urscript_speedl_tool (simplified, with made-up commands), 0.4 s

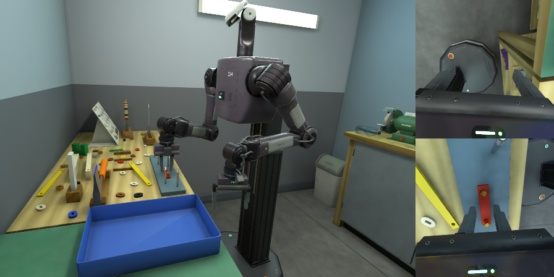R -172 422 1016, 0 100 1, 95 0 32, 32. L 107 467 792, 0 100 0, -100 0 -8, 110. Base. Camera 1252, 1 26 97, 100 -5 0

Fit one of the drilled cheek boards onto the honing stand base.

right: speedl(in_tool([0.080, -0.115, -0.058, 0.00, 0.00, 0.08]), a=5)
right: rq_move(166)
left: speedl(in_tool([0.000, 0.000, 0.000, 0.00, 0.00, 0.00]), a=5)
left: rq_move(0)
set_base([0.000, 0.000, 0.000])
